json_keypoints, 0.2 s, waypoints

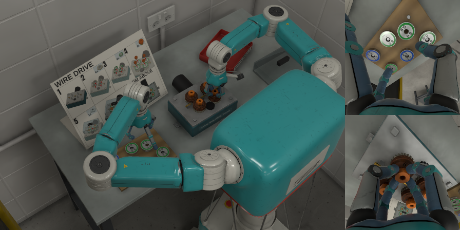R 357 -66 120, 0 0 -100, 15 99 0, 21, tips 0 -17 123, 18 0 122, 0 17 123, -17 0 123. L 388 276 142, 0 0 -100, -9 -100 0, 60, tips 0 37 124, 93 0 111, 0 -36 123, -92 0 112. Base. Camera -376 769 1453, 46 -38 -80, -66 -75 -1
{"right": {"points": [357.2, -66.4, 240.3, 354.2, -86.4, 120.3, 360.2, -45.8, 120.4], "thumb": [0.0, -17.3, 123.4], "index": [17.6, 0.0, 122.4], "middle": [0.0, 17.2, 122.7], "ring": [-17.1, 0.0, 122.5]}, "left": {"points": [387.8, 276.3, 262.1, 384.7, 236.3, 142.1, 391.5, 316.1, 142.0], "thumb": [0.0, 37.1, 123.5], "index": [93.2, 0.0, 111.3], "middle": [0.0, -36.5, 123.4], "ring": [-92.1, 0.0, 112.1]}, "base": [0.0, 0.0, 0.000]}

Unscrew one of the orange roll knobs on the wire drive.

{"right": {"points": [356.6, -66.5, 240.7, 349.1, -86.9, 120.7, 364.1, -45.6, 120.8], "thumb": [0.0, -19.3, 123.4], "index": [19.6, 0.0, 122.4], "middle": [0.0, 19.2, 122.7], "ring": [-19.1, 0.0, 122.5]}, "left": {"points": [387.8, 276.5, 262.0, 384.7, 236.3, 142.0, 391.5, 316.4, 142.0], "index": [96.1, 0.0, 108.4], "middle": [0.0, -36.8, 123.5], "ring": [-95.9, 0.0, 108.3]}}
